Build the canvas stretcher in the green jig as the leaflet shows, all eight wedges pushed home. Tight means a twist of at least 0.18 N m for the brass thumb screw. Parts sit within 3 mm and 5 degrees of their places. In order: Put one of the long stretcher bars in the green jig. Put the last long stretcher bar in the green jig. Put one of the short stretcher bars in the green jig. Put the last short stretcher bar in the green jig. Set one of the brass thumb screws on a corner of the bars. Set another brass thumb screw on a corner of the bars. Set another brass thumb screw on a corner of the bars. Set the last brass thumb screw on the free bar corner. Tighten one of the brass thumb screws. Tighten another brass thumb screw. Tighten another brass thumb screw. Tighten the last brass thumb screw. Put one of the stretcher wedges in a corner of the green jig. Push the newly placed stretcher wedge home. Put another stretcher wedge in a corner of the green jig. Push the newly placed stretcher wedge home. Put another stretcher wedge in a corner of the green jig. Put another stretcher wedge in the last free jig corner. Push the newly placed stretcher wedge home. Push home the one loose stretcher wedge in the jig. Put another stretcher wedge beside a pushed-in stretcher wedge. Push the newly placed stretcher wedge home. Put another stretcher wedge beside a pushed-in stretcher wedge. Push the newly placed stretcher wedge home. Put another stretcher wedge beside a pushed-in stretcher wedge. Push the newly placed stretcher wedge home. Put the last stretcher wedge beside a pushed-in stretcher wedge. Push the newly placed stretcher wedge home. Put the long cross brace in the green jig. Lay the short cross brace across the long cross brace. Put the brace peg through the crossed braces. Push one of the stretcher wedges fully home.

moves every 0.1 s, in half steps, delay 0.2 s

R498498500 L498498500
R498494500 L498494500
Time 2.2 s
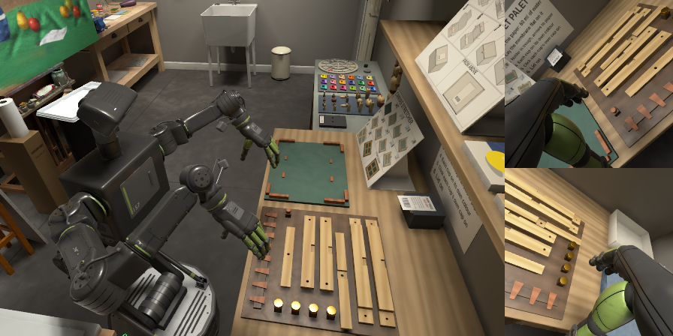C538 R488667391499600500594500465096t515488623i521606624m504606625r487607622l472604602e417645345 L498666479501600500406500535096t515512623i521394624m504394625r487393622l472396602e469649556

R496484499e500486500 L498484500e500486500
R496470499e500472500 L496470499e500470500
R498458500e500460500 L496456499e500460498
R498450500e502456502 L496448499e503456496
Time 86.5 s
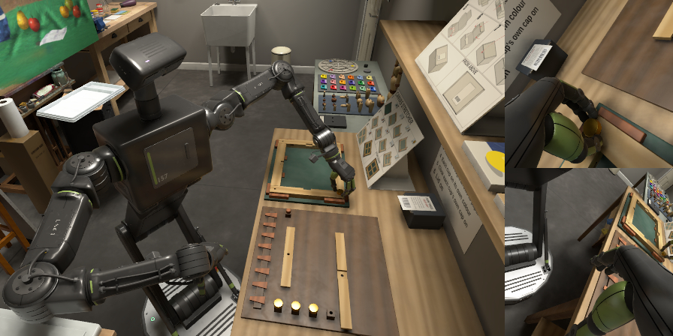C538 R462691384500600500510500599096t515488623i521606624m504606625r487607622l472604602e392638337 L579714494502600499423502563027t515475624i523434625m506432625r490457556l478459551e518618550

L491464492500502500500l501501503
L488464479500506500500r500500504
L478472457500516500500r500500502l500500502
L465482436500528500500r500500502
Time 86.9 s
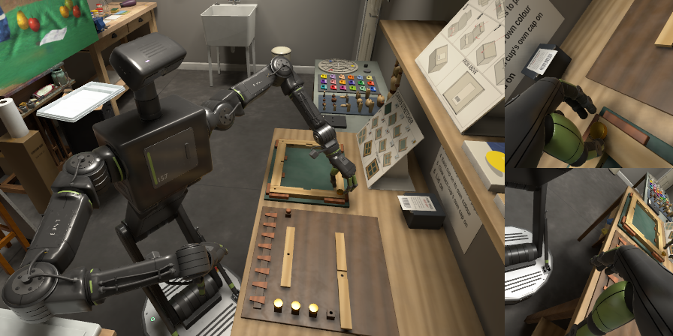C538 R461691384500600500510500599096t515488623i521606624m504606625r487607622l472604602e392638337 L578708492502600499423502564036t514479624i523428625m506427625r490460563l479461556e517613551

L456492414500542500500r500500502
L450496401500552498500l500500502
L448498392500560498500r500500501
L448496392500564498500l501500501
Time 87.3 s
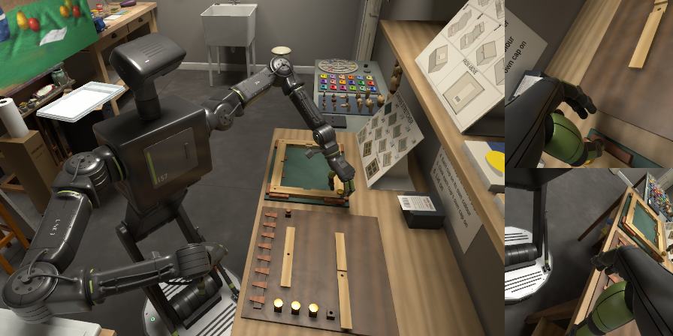C538 R461691384500600500510500599096t515488623i521606624m504606625r487607622l472604602e392638337 L571705477502600500441501581036t514479624i523428625m506427625r490460565l478461558e520620549

L446496390502564500500
L446498388502564500500
L445498385500560498500
L445498385500552498500
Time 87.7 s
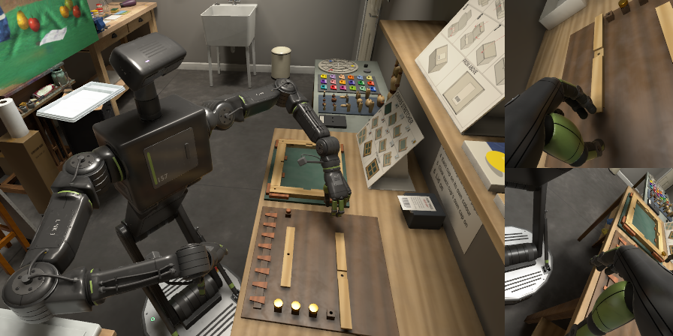C538 R462691385500600500510500600096t515488623i521606624m504606625r487607622l472604602e392638337 L560705454502600500484500599036t514479624i523428625m506427625r490460566l479461559e525646541

L443498385500532500500
L441498385500512500500e521552402
L441496385
L443496385
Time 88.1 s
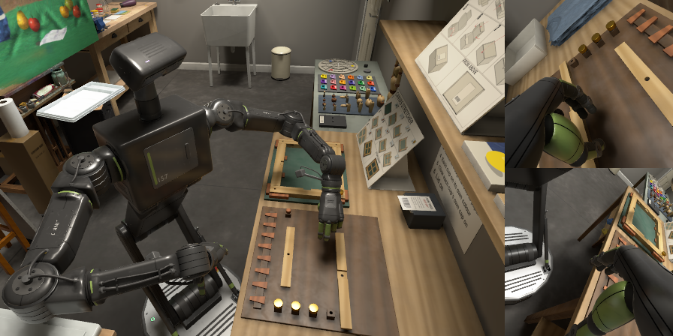C538 R462691384500600500510500600096t515488623i521606624m504606625r487607622l472604602e392638337 L548706429502600500516500599036t514479624i523428625m506427625r490460566l479461559e531663520

L443498385
L445498385
L446498390
L449498396
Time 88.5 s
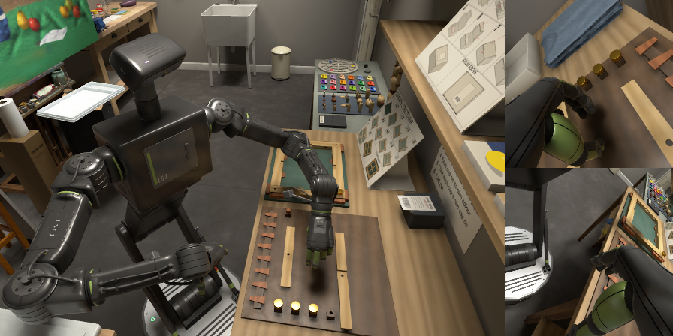C538 R461691384500600500510500599096t515488623i521606624m504606625r487607622l472604602e392638337 L536706403501600500515499599036t514479624i523428625m506427625r490460566l479461559e531670496

L456504412
L464510432
L478522457
L490528480
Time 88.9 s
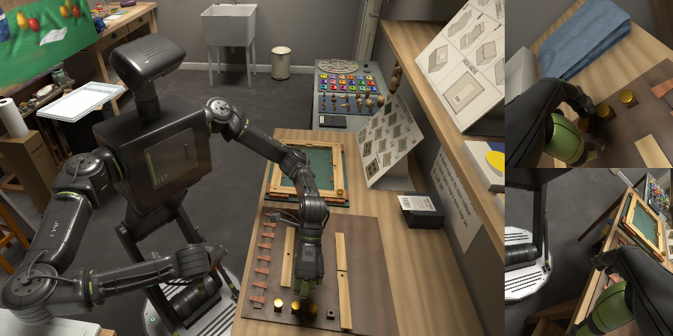C538 R461691384500600500510500600096t515488623i521606624m504606625r487607622l472604602e392638337 L527707382501600501515499599036t514479624i523428625m506427625r490460566l479461559e528673477

L495520495
hold
hold
hold
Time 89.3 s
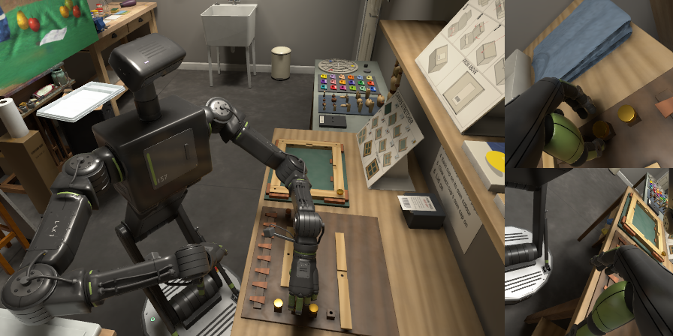C538 R461691384500600500510500599096t515488623i521606624m504606625r487607622l472604602e392638337 L524712377501600500515499599036t514479624i523428625m506427625r490460566l479461559e526674475

hold
hold
L501498504
hold
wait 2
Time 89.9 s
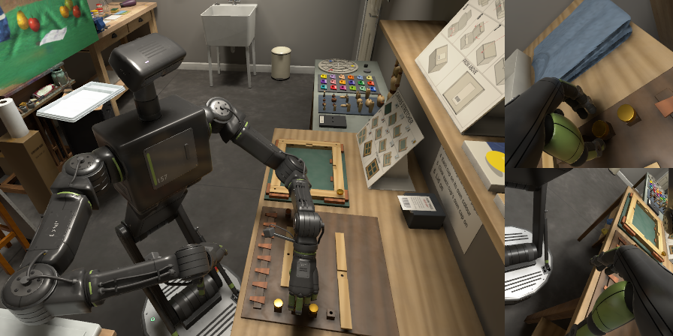C538 R461691384500600500510500599096t515488623i521606624m504606625r487607622l472604602e392638337 L525712378501600500515500599036t514479624i523428625m506427625r490460566l479461559e526674475

L500512500t501497500m500501500
L500524500t501491499i500503500m500504499r500500498l500500499
L500528502t501496500i500501500m500502500r500500499l500501500
L500522502t500502500m501500500r500500501l500500501
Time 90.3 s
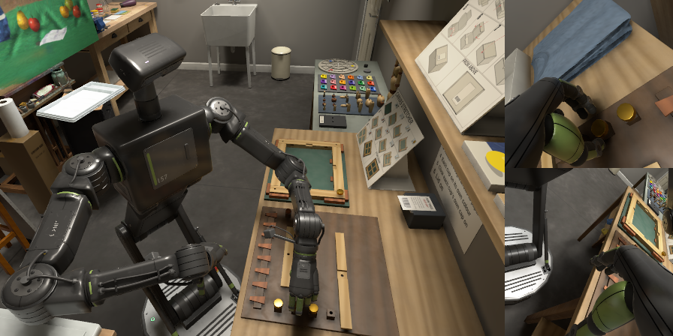C538 R461691384500600500510500599096t515488623i521606624m504606625r487607622l472604602e392638337 L525714377501600500515500599032t515476624i523429625m506428625r490460566l479461559e525675475

L500514502r500500501l500500501
hold
hold
hold
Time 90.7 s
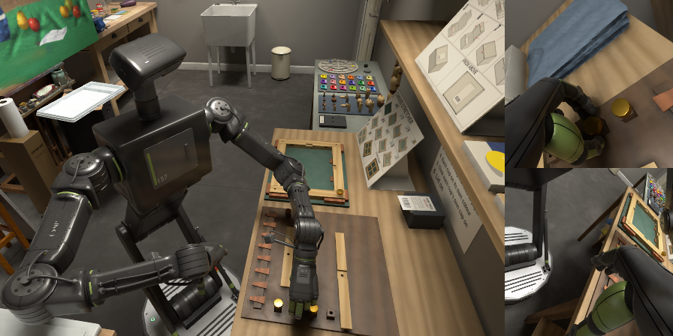C538 R461691384500600500510500599096t515488623i521606624m504606625r487607622l472604602e392638337 L525718377501600500515500599034t515478624i523429625m507429625r490460566l479461560e524677475

Lt500496500i500509500m500510500
hold
Lt500496500i500505500m500505500
Lt500496500m500497500
Li500499500
